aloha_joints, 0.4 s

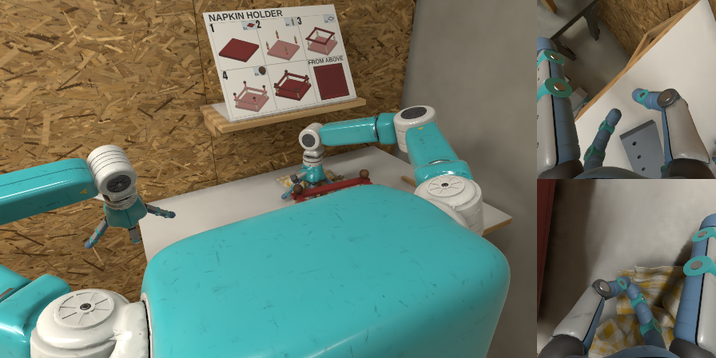R joints 86 59 -90 79 100 -75 60, 544 -317 13, -1 0 -100, 92 -40 -1, 0, tips 0 -3 124, 92 0 112, 0 6 123, -96 0 108. L joints 90 70 -69 129 -100 84 86, 439 222 145, 41 1 -91, 91 10 41, 23, tips 0 18 123, 90 0 114, 0 -18 123, -92 0 112. Torso joints 380. Base. Camera -248 178 603, 80 -35 -49, -42 -91 -4
[1.563, 1.221, -1.210, 2.249, -1.749, 1.474, 1.498, 0.18, 0.000, 0.018, 0.123, 0.090, 0.000, 0.114, 0.000, -0.018, 0.123, -0.092, 0.000, 0.112, 1.500, 1.028, -1.565, 1.387, 1.749, -1.308, 1.043, 0.00, 0.000, -0.003, 0.124, 0.092, 0.000, 0.112, 0.000, 0.006, 0.123, -0.096, 0.000, 0.108, 0.380, 0.000, 0.000, 0.000]

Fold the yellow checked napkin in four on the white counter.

[1.564, 1.218, -1.210, 2.245, -1.748, 1.475, 1.497, 0.18, 0.000, 0.018, 0.123, 0.093, 0.000, 0.111, 0.000, -0.018, 0.123, -0.096, 0.000, 0.108, 1.493, 1.027, -1.569, 1.385, 1.747, -1.304, 1.040, 0.00, 0.000, 0.016, 0.112, 0.095, 0.000, 0.110, 0.000, -0.021, 0.106, -0.093, 0.000, 0.110, 0.380, 0.000, 0.000, 0.000]
